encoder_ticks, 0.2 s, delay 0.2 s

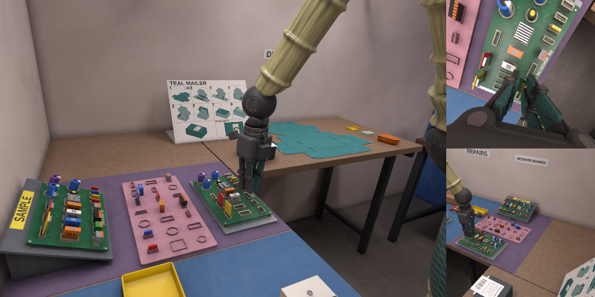R joints 155 -4 -15 130 22 -28 25, 548 -315 77, 1 0 -100, -84 -55 -1, 14. Torso joints 541. Base. Camera 650 370 448, -3 -93 -37, -100 1 6
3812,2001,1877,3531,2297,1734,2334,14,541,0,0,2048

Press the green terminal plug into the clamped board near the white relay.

3797,2002,1878,3566,2345,1774,2381,0,541,0,0,2048
